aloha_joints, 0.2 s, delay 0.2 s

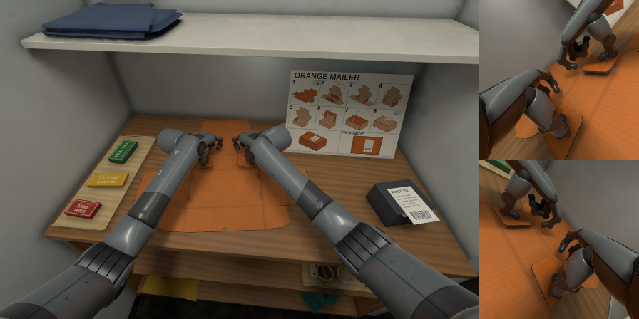R joints 40 12 -33 67 28 -45 5, 722 -18 17, 17 11 -98, 83 51 20, 30, tips 18 15 108, 27 78 109, 6 44 75, -13 40 67. L joints 32 12 -18 74 28 -51 -8, 719 105 18, 18 -11 -98, -86 47 -21, 30, tips 17 -15 108, 27 -78 109, 6 -44 75, -13 -40 67. Torso joints 641. Base. Head 0 46. Camera 131 0 597, 70 0 -72, 0 -100 0
[0.567, 0.212, -0.308, 1.289, 0.490, -0.890, -0.132, 0.31, 0.017, -0.015, 0.108, 0.027, -0.078, 0.109, 0.006, -0.044, 0.075, -0.013, -0.040, 0.067, 0.703, 0.211, -0.571, 1.170, 0.492, -0.793, 0.093, 0.31, 0.018, 0.015, 0.108, 0.027, 0.078, 0.109, 0.006, 0.044, 0.075, -0.013, 0.040, 0.067, 0.641, 0.000, 0.000, 0.000, -0.001, 0.799]

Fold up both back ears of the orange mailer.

[0.593, 0.312, -0.274, 1.415, 0.741, -1.023, -0.322, 0.31, 0.017, -0.014, 0.107, 0.027, -0.077, 0.109, 0.006, -0.044, 0.075, -0.013, -0.040, 0.067, 0.735, 0.324, -0.538, 1.312, 0.758, -0.897, -0.123, 0.31, 0.017, 0.014, 0.108, 0.027, 0.077, 0.109, 0.006, 0.044, 0.074, -0.013, 0.040, 0.067, 0.641, 0.000, 0.000, 0.000, -0.001, 0.799]
